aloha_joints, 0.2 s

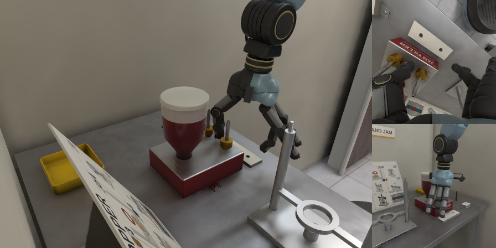R joints 20 35 24 117 -29 28 -122, 657 -4 879, 8 0 -100, -84 54 -7, 91, tips 0 -59 176, 30 124 157, 0 55 178, -30 124 157. Torso joints 499. Camera 911 572 1268, -16 -85 -50, -98 18 1
[0.344, 0.615, 0.411, 2.046, -0.501, 0.487, -2.136, 0.60, 0.000, -0.059, 0.176, 0.030, 0.124, 0.157, 0.000, 0.055, 0.178, -0.030, 0.124, 0.157, 0.499]

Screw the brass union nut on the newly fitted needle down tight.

[0.380, 0.610, 0.427, 2.040, -0.426, 0.474, -2.083, 0.48, 0.000, -0.052, 0.176, 0.030, 0.124, 0.157, 0.000, 0.043, 0.178, -0.030, 0.124, 0.157, 0.499]
